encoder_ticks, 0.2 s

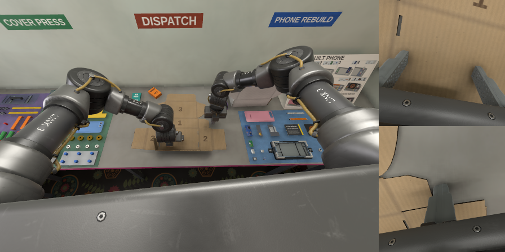R joints 79 15 -123 75 -52 -2 -21, 535 -182 20, 0 0 -100, -11 -99 0, 0. L joints 75 2 -126 95 -53 -37 -5, 453 52 17, 32 -3 -95, -11 -99 0, 98. Torso joints 853. Base. Head -6 60. Camera 113 -6 732, 50 -5 -87, -10 -100 0
2942,2220,644,2902,1453,2024,1806,0,2902,2072,617,3133,1440,1630,1996,98,853,0,0,2048,1984,2732

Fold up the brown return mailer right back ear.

2930,2210,643,2879,1458,2027,1803,0,2888,2069,610,3108,1456,1639,1976,98,852,0,0,2048,1984,2732
